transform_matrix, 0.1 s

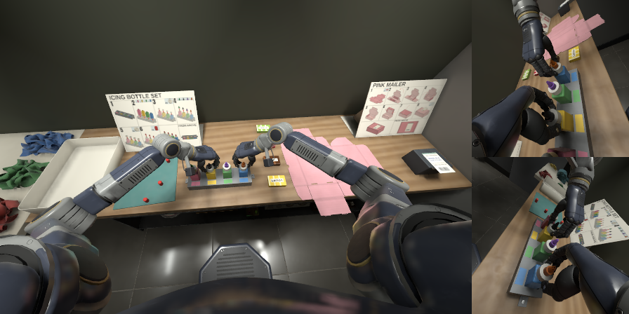R 477 -68 116, 0 0 -100, 24 97 0, 25, tips 15 27 124, 24 69 126, 6 64 124, -10 43 56, -22 42 51. L 474 82 116, 0 1 -100, -46 89 1, 27, tips 17 -25 124, 24 -67 125, 6 -67 125, -10 -42 56, -22 -42 51. Base. Camera 107 -5 710, 57 -4 -82, -7 -100 0
right matrix: -0.971 0.239 0.003 0.477 0.239 0.971 0.001 -0.068 -0.003 0.001 -1.000 0.116; gripper: 0.025; thumb: 0.015 0.027 0.124; index: 0.024 0.069 0.126; middle: 0.006 0.064 0.124; ring: -0.010 0.043 0.056; little: -0.022 0.042 0.051
left matrix: -0.886 -0.463 0.000 0.474 -0.463 0.886 0.007 0.082 -0.004 0.006 -1.000 0.116; gripper: 0.027; thumb: 0.017 -0.025 0.124; index: 0.024 -0.067 0.125; middle: 0.006 -0.067 0.125; ring: -0.010 -0.042 0.056; little: -0.022 -0.042 0.051
base: 0.000 0.000 0.000

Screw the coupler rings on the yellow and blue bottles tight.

right matrix: -0.935 0.355 0.002 0.476 0.355 0.935 0.000 -0.068 -0.002 0.001 -1.000 0.116; gripper: 0.010; thumb: 0.023 0.045 0.119; index: 0.022 0.056 0.123; middle: 0.006 0.061 0.123; ring: -0.010 0.043 0.055
left matrix: -0.889 -0.457 0.000 0.474 -0.457 0.889 0.008 0.083 -0.004 0.007 -1.000 0.116; gripper: 0.012; thumb: 0.013 -0.036 0.121; index: 0.023 -0.063 0.124; middle: 0.006 -0.062 0.123; ring: -0.010 -0.042 0.057; little: -0.021 -0.041 0.052
